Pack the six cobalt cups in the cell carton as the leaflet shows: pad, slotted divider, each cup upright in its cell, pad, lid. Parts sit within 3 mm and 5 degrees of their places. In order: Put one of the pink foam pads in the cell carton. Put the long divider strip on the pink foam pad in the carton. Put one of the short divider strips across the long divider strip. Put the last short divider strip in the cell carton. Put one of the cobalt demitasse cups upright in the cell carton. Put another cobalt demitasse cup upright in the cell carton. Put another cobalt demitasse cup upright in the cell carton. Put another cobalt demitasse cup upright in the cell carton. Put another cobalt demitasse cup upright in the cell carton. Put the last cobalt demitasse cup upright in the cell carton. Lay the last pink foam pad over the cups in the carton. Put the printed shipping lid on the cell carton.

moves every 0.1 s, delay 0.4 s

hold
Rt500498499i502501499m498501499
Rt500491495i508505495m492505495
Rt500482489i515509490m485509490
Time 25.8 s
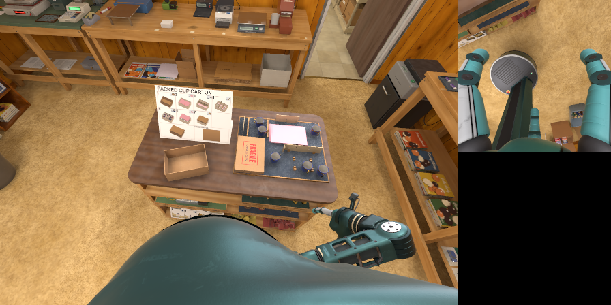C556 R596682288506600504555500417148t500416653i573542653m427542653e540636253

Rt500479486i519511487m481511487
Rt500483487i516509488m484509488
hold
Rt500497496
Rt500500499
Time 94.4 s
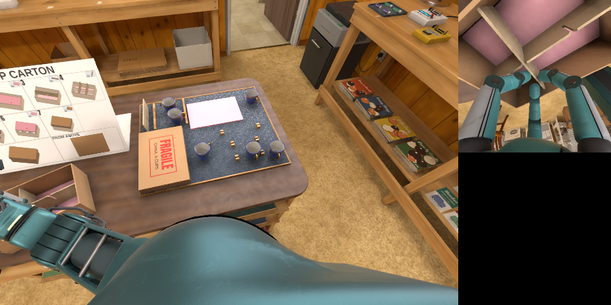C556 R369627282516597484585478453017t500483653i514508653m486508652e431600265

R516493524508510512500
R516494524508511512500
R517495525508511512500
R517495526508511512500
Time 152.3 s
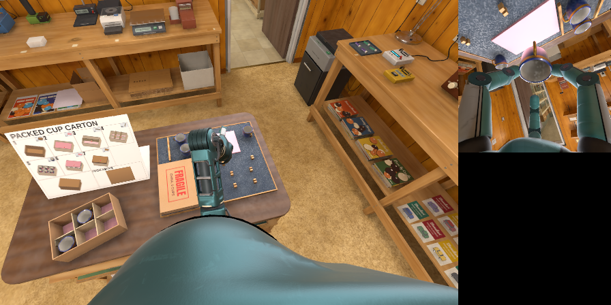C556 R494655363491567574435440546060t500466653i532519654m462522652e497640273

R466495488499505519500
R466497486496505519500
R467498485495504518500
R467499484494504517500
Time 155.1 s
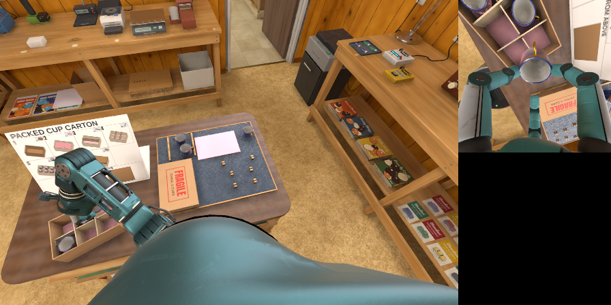C556 R397661301492599513552493585060t500466653i532519654m462522652e460628273

R484505486496507493500
R492502492498504497500
hold
hold
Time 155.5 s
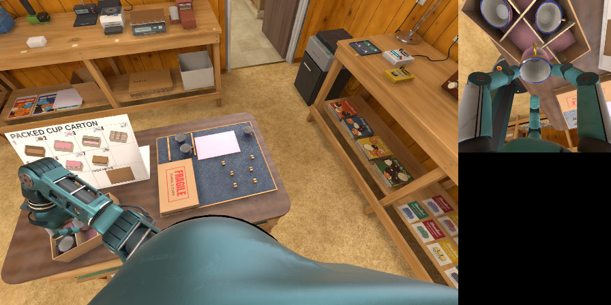C556 R388665291511599502563492577060t500466653i532519654m462522652e447618273

R500500501
hold
hold
R500509500500499500500
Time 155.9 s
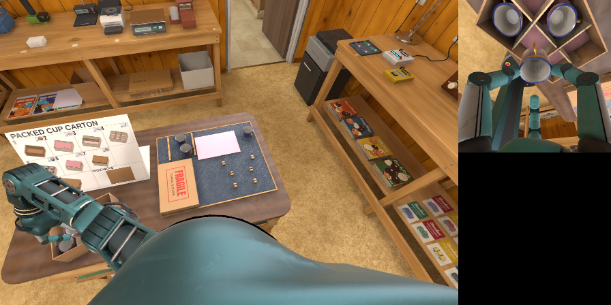C556 R382666286520598495568490572060t500466653i532519654m462522652e442612273

R500517500500499499500
R500521500
R500522500
R500523500
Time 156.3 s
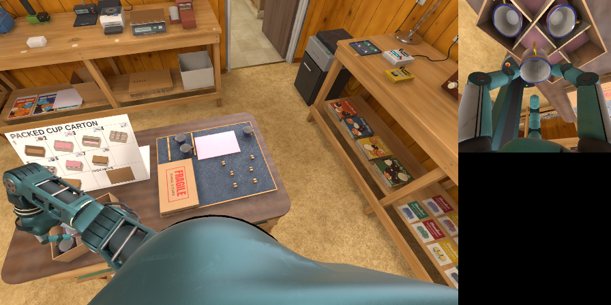C556 R382666286520598495568490572060t500466653i532519654m462522652e442612273

R500521500
R500516500
R500511500
hold
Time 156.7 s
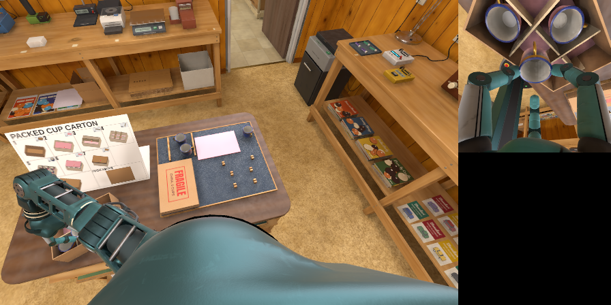C556 R382675286521598495568489573060t500466653i532519654m462522652e441611273

R500501500
hold
hold
Rt500493500i503502499
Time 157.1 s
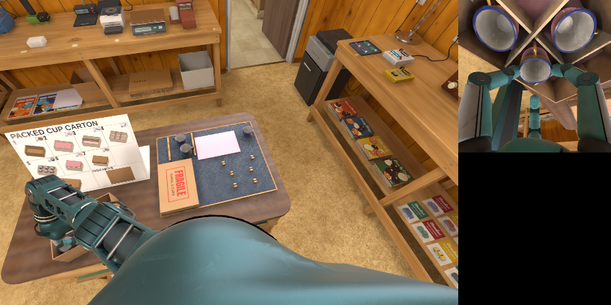C556 R382682286521598495568489573060t500466653i532519654m462522652e440609273

Rt500492500
Rt500492500i503502499
Rt500497500i502501499
Rt500501500i499500499
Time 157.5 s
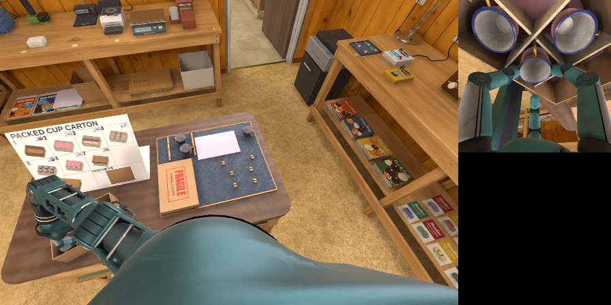C556 R382683286520598495568489573060t500466653i532519654m462522652e440609273

Rt500503500
hold
hold
hold
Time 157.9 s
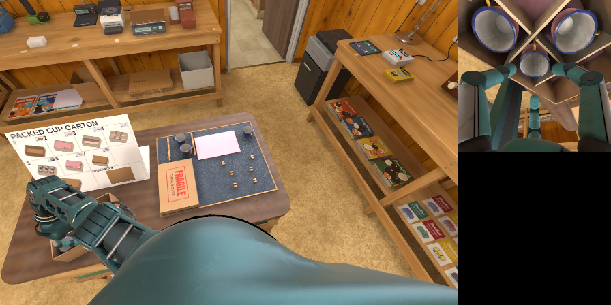C556 R382683286520598495568489573068t500458653i535520653m462522652e440609273

R501486502501500501500t500497500i502501500m502499500
R502473506501502503500
R507473513503505507500
R512478518505508511500
R515483521507510514500
